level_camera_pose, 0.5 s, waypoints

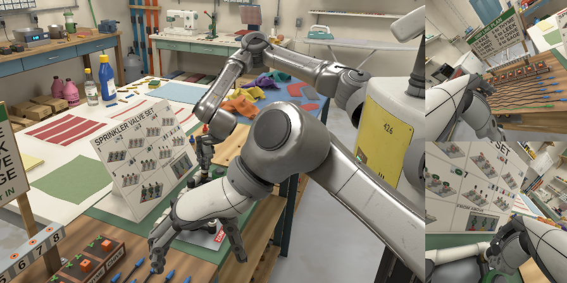R -24 641 1065, 0 100 -1, -44 1 90, 18, tips 16 33 134, 26 68 135, 6 67 135, -11 45 62. L -15 389 382, 0 100 0, 100 0 4, 104, tips 9 10 133, 25 -112 135, 7 -113 135, -11 -113 131. Base. Camera 1567, 0 46 89, 100 -1 0
R494660516500600499456501590018t500500500i500500500m500500500r500500500 L496597345500600500600500504104t500500500i500500500m500500500r500500500 B500500500

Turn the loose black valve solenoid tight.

R494660516500600500559500580003t501526490i498488496m500489496r500502498
